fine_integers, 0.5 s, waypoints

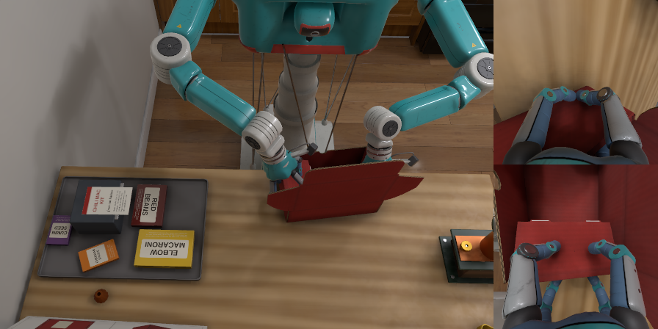R 563 -60 895, 12 36 -92, 82 -56 -12, 60, tips 0 -38 123, 33 0 122, 0 36 123, -38 0 123. L 563 166 842, 49 7 -87, 59 71 39, 14, tips 0 10 120, 9 0 119, 0 -18 118, -13 0 121. Base. Camera 1109 -151 1899, -51 -2 -86, -3 100 0
56332,-6019,89479,-25265,-12887,-4011,6035,0,-3780,12266,3325,0,12247,0,3595,12261,-3815,0,12292,56313,16632,84171,9952,24725,3532,1447,0,962,11953,883,0,11881,0,-1825,11844,-1320,0,12115,0,0,0

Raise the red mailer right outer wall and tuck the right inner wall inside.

57206,-5473,87841,-28034,-13977,-4878,5193,0,-3445,12224,3230,0,12217,0,3275,12231,-3295,0,12203,56107,16771,82543,9978,24715,3421,75,0,-633,10914,-1399,0,10136,0,-42,10883,1587,0,9899,-2,1,-1
